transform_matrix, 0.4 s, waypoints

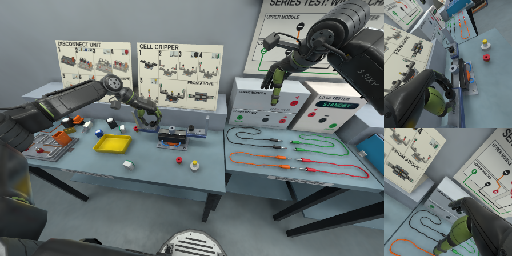R 555 -198 303, 0 0 -100, 100 0 0, 96, tips 15 -12 123, 21 106 124, 4 106 125, -13 107 122, -28 104 102. L 530 271 123, -2 1 -100, -41 91 1, 31, tips 15 -24 124, 24 -70 126, 6 -70 126, -10 -41 63, -22 -40 56. Base. Camera 105 13 533, 71 10 -70, 15 -99 0
right matrix: -0.001 1.000 -0.002 0.555 1.000 0.001 0.000 -0.198 0.000 -0.002 -1.000 0.303; gripper: 0.096; thumb: 0.015 -0.012 0.123; index: 0.021 0.106 0.124; middle: 0.004 0.106 0.125; ring: -0.013 0.107 0.122; little: -0.028 0.104 0.102
left matrix: -0.912 -0.409 -0.015 0.530 -0.409 0.913 0.007 0.271 0.011 0.013 -1.000 0.123; gripper: 0.031; thumb: 0.015 -0.024 0.124; index: 0.024 -0.070 0.126; middle: 0.006 -0.070 0.126; ring: -0.010 -0.041 0.063; little: -0.022 -0.040 0.056
base: 0.000 0.000 0.000

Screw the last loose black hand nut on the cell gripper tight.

right matrix: -0.001 1.000 -0.003 0.554 1.000 0.001 0.001 -0.199 0.001 -0.003 -1.000 0.303
left matrix: -0.502 -0.865 -0.013 0.529 -0.865 0.502 0.003 0.271 0.004 0.013 -1.000 0.122; index: 0.024 -0.069 0.125; ring: -0.010 -0.040 0.066; little: -0.021 -0.039 0.060
